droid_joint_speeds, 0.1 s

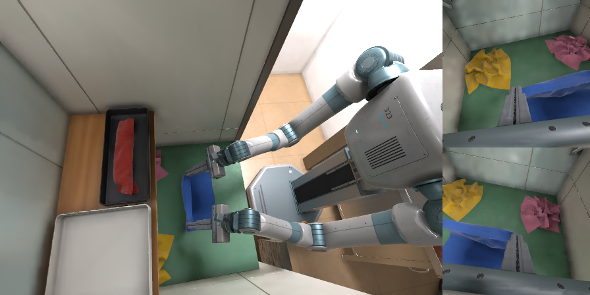R joints 18 -4 -20 101 -11 -73 16, 715 -69 927, 73 5 -68, 7 -100 -1, 2. L joints 18 4 -15 103 0 -72 10, 724 149 926, 73 -8 -68, -11 -99 0, 2. Torso joints 848. Base. Camera 723 210 1850, -16 -38 -91, -98 14 12

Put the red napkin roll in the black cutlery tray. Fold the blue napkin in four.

[0.03, 0.00, 0.01, -0.21, 0.01, 0.13, 0.02, 1.00, 0.05, -0.01, 0.00, -0.21, 0.02, 0.08, -0.01, 1.00, 0.000, 0.000, 0.000, 0.00]
